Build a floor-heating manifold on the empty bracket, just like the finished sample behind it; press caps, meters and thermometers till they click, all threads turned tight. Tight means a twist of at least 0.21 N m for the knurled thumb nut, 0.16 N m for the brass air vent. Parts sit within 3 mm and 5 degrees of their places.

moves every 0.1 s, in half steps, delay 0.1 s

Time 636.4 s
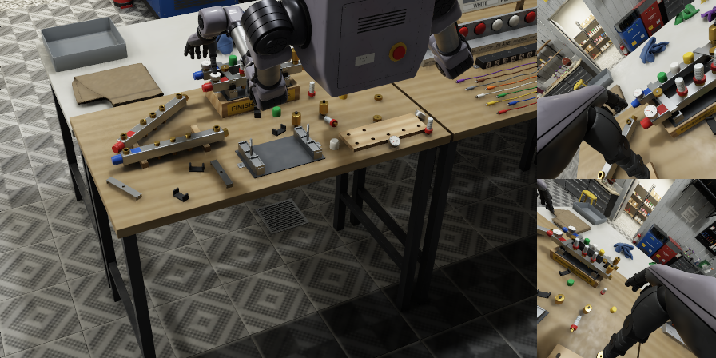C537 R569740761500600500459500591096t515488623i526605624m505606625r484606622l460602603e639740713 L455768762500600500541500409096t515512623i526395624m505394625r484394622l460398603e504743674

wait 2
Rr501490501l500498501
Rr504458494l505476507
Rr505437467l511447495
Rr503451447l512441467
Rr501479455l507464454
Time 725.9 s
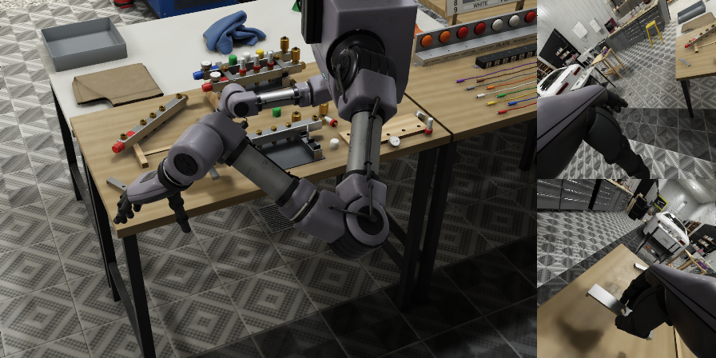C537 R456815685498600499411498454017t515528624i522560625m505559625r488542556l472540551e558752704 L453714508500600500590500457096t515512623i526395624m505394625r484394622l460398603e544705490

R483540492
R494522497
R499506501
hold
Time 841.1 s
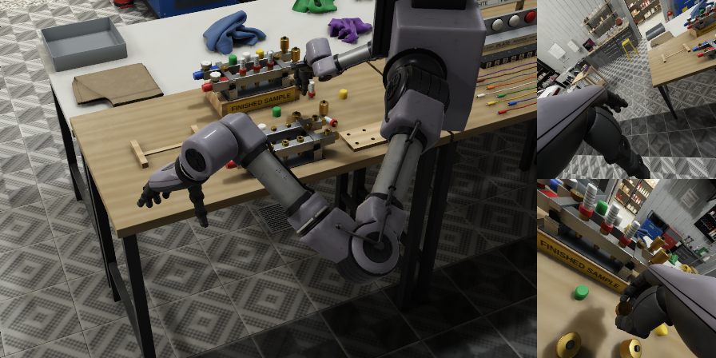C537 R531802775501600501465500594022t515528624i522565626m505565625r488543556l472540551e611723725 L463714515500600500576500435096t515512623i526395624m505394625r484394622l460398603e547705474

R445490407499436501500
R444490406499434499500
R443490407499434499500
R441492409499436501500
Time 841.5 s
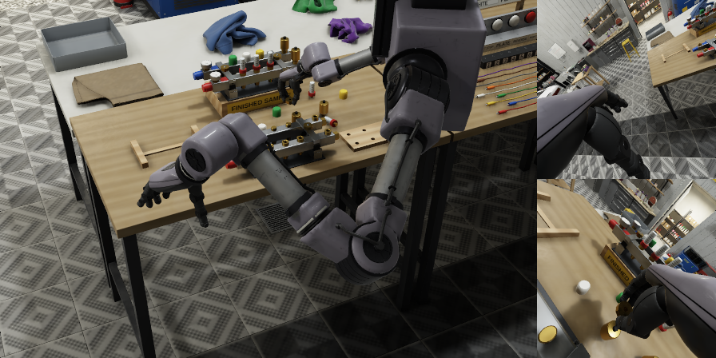C537 R520800755501600501427500568022t514528624i522565625m505565625r488543556l472540551e614725722 L463714515500600500576500435096t515512623i526395624m505394625r484394622l460398603e547705474

R444490409499436501500
R444490406499436501500
R444490409497436500500t504521494
R444490409497436500500
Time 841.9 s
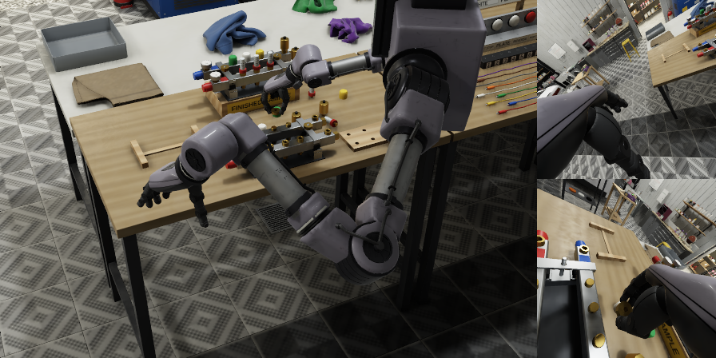C537 R509799738500600501406500533022t514528624i522565625m505565625r488543556l472540551e611731717 L463714515500600500576500435096t515512623i526395624m505394625r484394622l460398603e547705474

R441490406500434500500
R444494409500436500500
R445496413497440500500
R454504427497450500500
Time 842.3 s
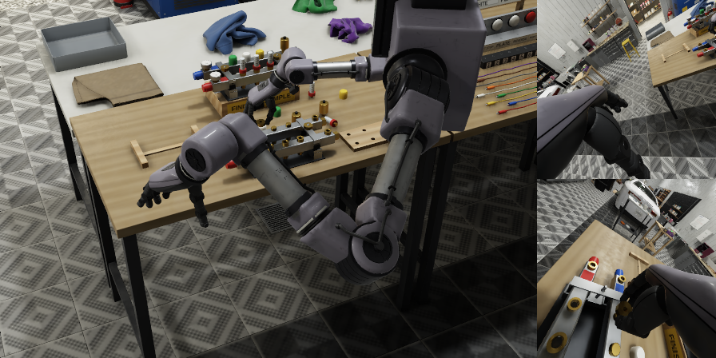C537 R496797717500600501402500482022t515528624i522565626m505565625r488543556l472540551e601740710 L463714515500600500576500435096t515512623i526395624m505394625r484394622l460398603e547705474

R468512447499462499500
R483516469499478499500
R490512487500490500500
hold
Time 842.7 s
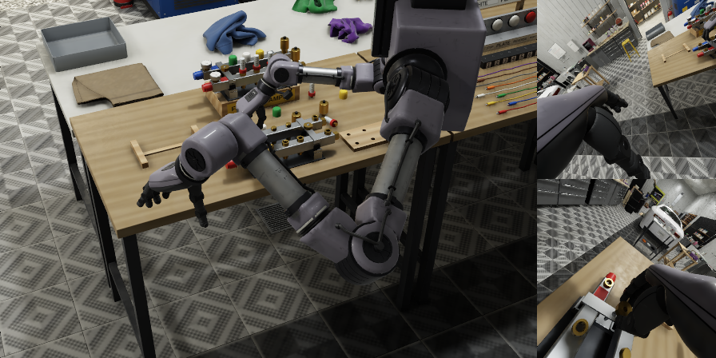C537 R490799707500600501409500459022t515528624i522565626m505565625r488543556l472540551e591747702 L463714515500600500576500435096t515512623i526395624m505394625r484394622l460398603e547705474

hold
hold
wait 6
R501500499497500500500
R501502499494500497500
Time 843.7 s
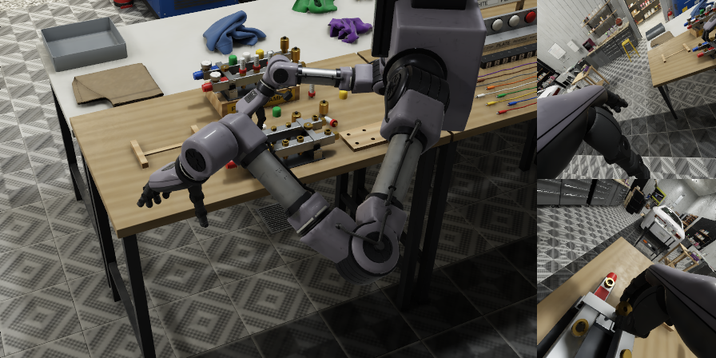C537 R490800707500600501409500459022t515528624i522565626m505565625r488543556l472540551e590747701 L463714515500600500576500435096t515512623i526395624m505394625r484394622l460398603e547705474

R501502499494500497500
hold
Rt502521493m500491497
R500504500
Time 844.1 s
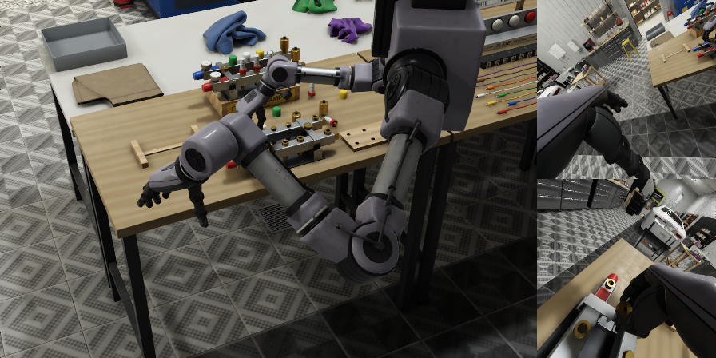C537 R490800706501600498409500459022t515528624i522565626m505565625r488543556l472540551e590747702 L463714515500600500576500435096t515512623i526395624m505394625r484394622l460398603e547705474

R500506500
R500510500
R500512500
R500512500
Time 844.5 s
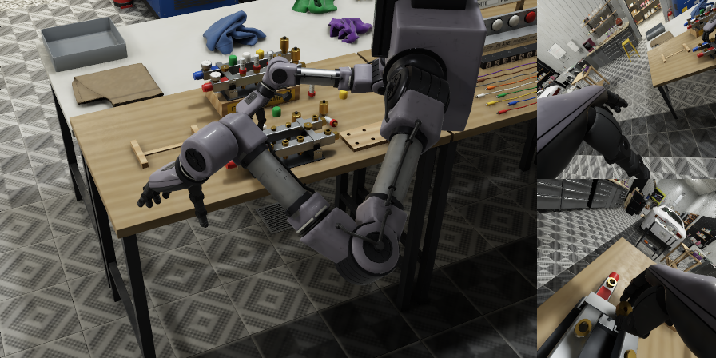C537 R490802706501600498409500459022t515528624i522565626m505566625r488543556l472540551e590747701 L463714515500600500576500435096t515512623i526395624m505394625r484394622l460398603e547705474

R500510500
R500510500
R500512500
R500512500
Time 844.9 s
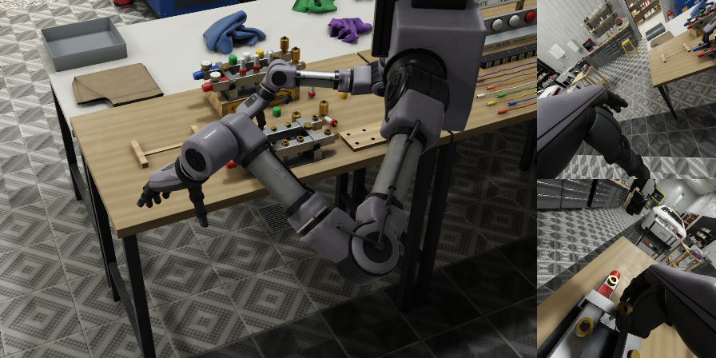C537 R490804706501600498409500459022t515528624i522565626m505566625r488543556l472540551e589748700 L463714515500600500576500435096t515512623i526395624m505394625r484394622l460398603e547705474

R500512500
R500500500
hold
R501500501
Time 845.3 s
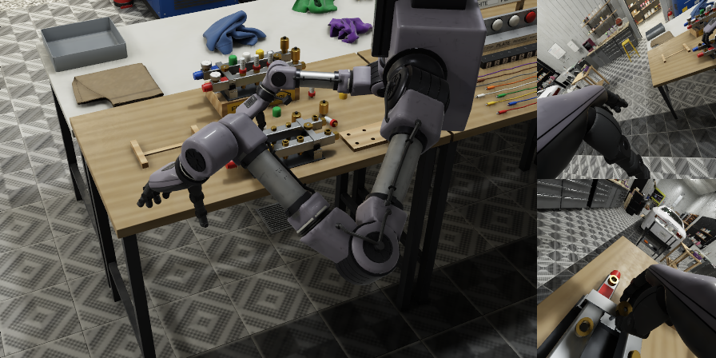C537 R490804706501600498409500459022t515527624i522564625m505565625r488543556l472540551e589748700 L463714515500600500576500435096t515512623i526395624m505394625r484394622l460398603e547705474

hold
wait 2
R501500501500544500500t502520494i499490497m500492497
R501500501500590500500t501518495i499491497m500493497
R501500499501608501500t501517495
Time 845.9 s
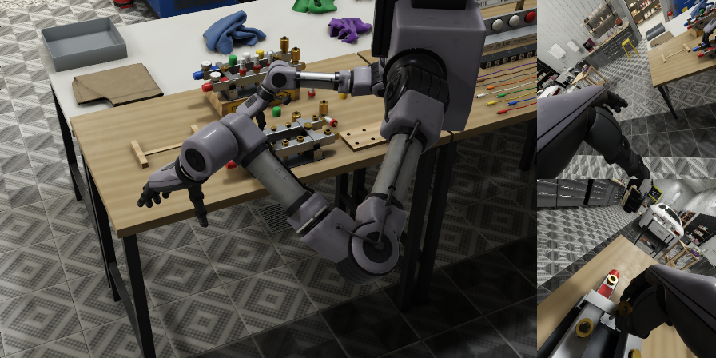C537 R490804706501600497405500469022t515528624i522565626m505565625r488543556l472540551e591749698 L463714515500600500576500435096t515512623i526395624m505394625r484394622l460398603e547705474

R500500500503608500500t502515495
R500500500503610500500
R500500500503610497500t503517495
R500500500503610497500
